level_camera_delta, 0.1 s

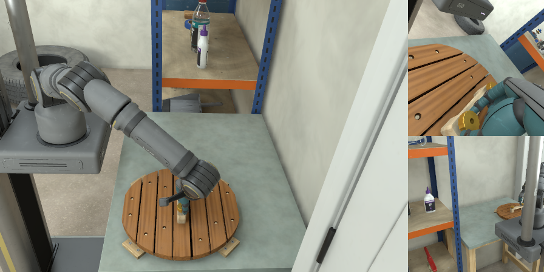R -7 679 637, 0 100 -1, -24 1 97, 11, tips 10 22 104, 14 54 105, 6 37 58. Base. Camera 759, 4 58 81, 100 -7 0

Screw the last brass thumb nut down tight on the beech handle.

R499498500500573500489t506518495i501485495m500500498 B500500500
